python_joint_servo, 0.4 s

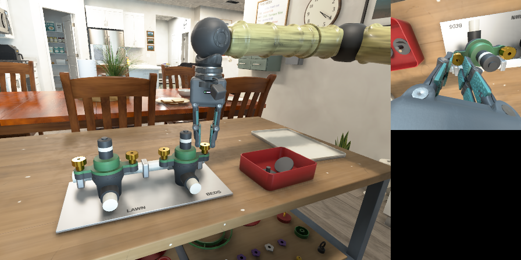R joints 97 20 87 106 96 87 -58, 638 110 917, 0 0 -100, 58 81 0, 23. Torso joints 566. Camera 221 424 1105, 79 -53 -31, -55 -83 4
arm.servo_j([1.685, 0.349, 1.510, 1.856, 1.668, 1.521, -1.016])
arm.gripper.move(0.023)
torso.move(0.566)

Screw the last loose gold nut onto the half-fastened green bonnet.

arm.servo_j([1.679, 0.356, 1.515, 1.865, 1.662, 1.525, -0.777])
arm.gripper.move(0.017)
torso.move(0.568)
